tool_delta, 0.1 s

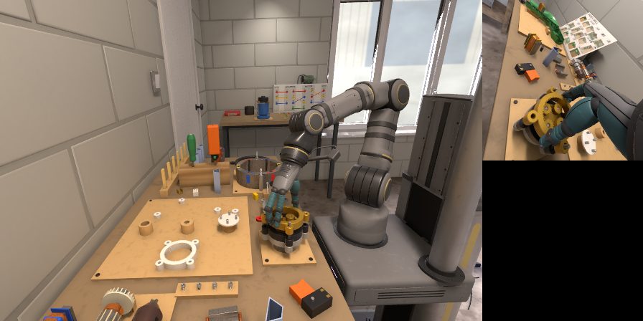R 91 296 474, 2 100 -2, -69 0 -73, 74, tips 13 -5 105, 20 83 106, 5 81 105. Base. Camera 383, -1 33 94, 100 3 0

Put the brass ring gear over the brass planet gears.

R499500514500500500485t501524502i499488502m500485499 B500500500
